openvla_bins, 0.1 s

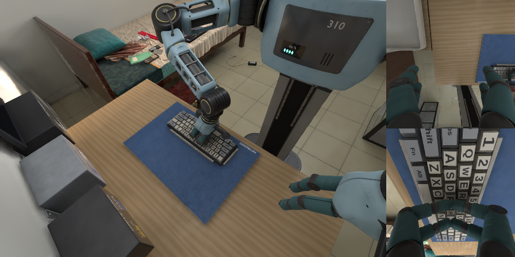R 41 25 700, -10 46 88, -68 61 -40, 0, tips 19 -5 109, 19 7 109, -19 6 109, -19 -6 110. L 210 143 259, 9 61 79, -73 -50 47, 112, tips 19 66 131, 19 -66 131, -19 -66 131, -19 66 131. Base. Camera 606, -9 -61 -79

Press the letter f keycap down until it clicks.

128 130 130 128 128 128 0 128 128 128 128 128 128 128 128 128 128 128 128 128 128 128 128 128 128 255 128 128 128 128 128 128 128 128 128 128 128 128 128 128 128
